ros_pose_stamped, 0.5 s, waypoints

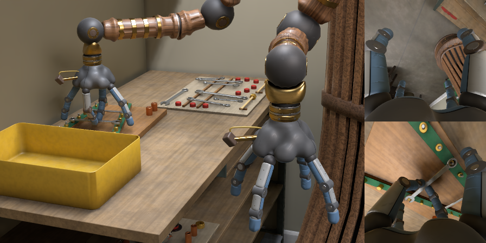R 571 -536 55, 0 0 -100, -71 -70 0, 5, tips 0 -13 177, 116 0 176, 0 12 178, -116 0 176. L 477 328 105, 0 0 -100, 44 -90 0, 195, tips 0 110 179, 110 0 179, 0 -110 179, -110 0 179. Base. Camera 1157 1236 653, -43 -85 -32, -89 46 -2
right_pose: {position: {x: 0.5709, y: -0.5365, z: 0.0548}, orientation: {x: -0.922, y: 0.387, z: -0.001, w: 0.001}}
right_gripper: {position: 0.0054}
right_thumb: {thumb_x: 0.0000, thumb_y: -0.0128, thumb_z: 0.1775}
right_index: {index_x: 0.1160, index_y: 0.0000, index_z: 0.1765}
right_middle: {middle_x: 0.0002, middle_y: 0.0121, middle_z: 0.1779}
right_ring: {ring_x: -0.1163, ring_y: 0.0000, ring_z: 0.1765}
left_pose: {position: {x: 0.4769, y: 0.3281, z: 0.1048}, orientation: {x: 0.974, y: 0.227, z: -0.003, w: 0.001}}
left_gripper: {position: 0.1954}
left_thumb: {thumb_x: 0.0000, thumb_y: 0.1097, thumb_z: 0.1788}
left_index: {index_x: 0.1098, index_y: 0.0000, index_z: 0.1788}
left_middle: {middle_x: 0.0000, middle_y: -0.1098, middle_z: 0.1788}
left_ring: {ring_x: -0.1098, ring_y: 0.0000, ring_z: 0.1788}
base: {forward: 0.0000, left: 0.0000, turn_left: 0.000}

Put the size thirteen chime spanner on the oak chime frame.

right_pose: {position: {x: 0.5701, y: -0.5364, z: 0.0478}, orientation: {x: -0.922, y: 0.387, z: 0.000, w: 0.001}}
right_gripper: {position: 0.0000}
right_thumb: {thumb_x: 0.0000, thumb_y: 0.0049, thumb_z: 0.1658}
right_index: {index_x: 0.1159, index_y: 0.0000, index_z: 0.1764}
right_middle: {middle_x: 0.0001, middle_y: -0.0126, middle_z: 0.1613}
right_ring: {ring_x: -0.1168, ring_y: 0.0000, ring_z: 0.1764}
left_pose: {position: {x: 0.4766, y: 0.3281, z: 0.1049}, orientation: {x: 0.974, y: 0.227, z: -0.003, w: 0.001}}
base: {forward: 0.0000, left: -0.0001, turn_left: 0.000}
